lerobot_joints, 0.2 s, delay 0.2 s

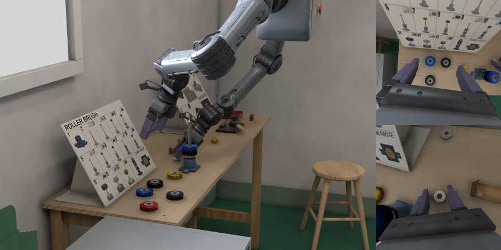R joints 18 29 -74 80 8 -29 -133, 444 -75 31, 59 31 -74, 46 -89 0, 45. L joints 14 63 -44 123 -50 -50 -73, 397 279 222, 43 -3 -90, -9 -100 0, 94. Torso joints 615. Base. Camera -328 1934 709, 33 -91 -25, -94 -34 0
{"right_j1.pos": 17.8, "right_j2.pos": 29.3, "right_j3.pos": -73.8, "right_j4.pos": 80.2, "right_j5.pos": 8.3, "right_j6.pos": -28.8, "right_j7.pos": -132.7, "right_grip.pos": 47, "left_j1.pos": 13.9, "left_j2.pos": 62.8, "left_j3.pos": -43.8, "left_j4.pos": 123.0, "left_j5.pos": -50.4, "left_j6.pos": -49.7, "left_j7.pos": -73.1, "left_grip.pos": 100, "t1.pos": 614.6, "forward.pos": 0.0, "left.pos": 0.0, "turn_left.pos": 0.0}

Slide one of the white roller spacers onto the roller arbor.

{"right_j1.pos": 17.8, "right_j2.pos": 28.1, "right_j3.pos": -74.2, "right_j4.pos": 77.5, "right_j5.pos": 8.7, "right_j6.pos": -27.1, "right_j7.pos": -132.8, "right_grip.pos": 47, "left_j1.pos": 13.9, "left_j2.pos": 62.9, "left_j3.pos": -43.7, "left_j4.pos": 123.0, "left_j5.pos": -50.3, "left_j6.pos": -49.6, "left_j7.pos": -73.1, "left_grip.pos": 100, "t1.pos": 614.6, "forward.pos": 0.0, "left.pos": 0.0, "turn_left.pos": 0.0}
